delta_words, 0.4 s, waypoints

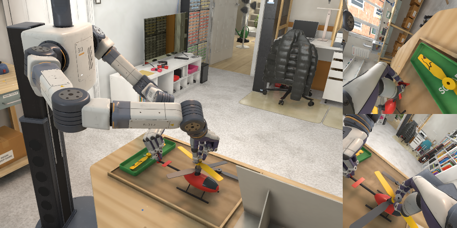R 109 557 854, 0 100 -1, 55 1 83, 18, tips 15 30 124, 23 64 125, 6 62 125, -10 40 62, -21 40 56. L -31 627 959, 33 87 -37, 61 10 78, 0, tips 16 -40 124, 17 -52 126, 6 -45 62, -10 -44 56, -22 -42 51. Base. Camera 1521, 1 42 91, 100 -3 0

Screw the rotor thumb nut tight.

R right 1 away 1 cw 36 tipright 1 close 15t501511497i499494499m500495498r500501495l500501497 L right 1 away 1t502489496i501512496m500500500r500500500l501500500 B500500500
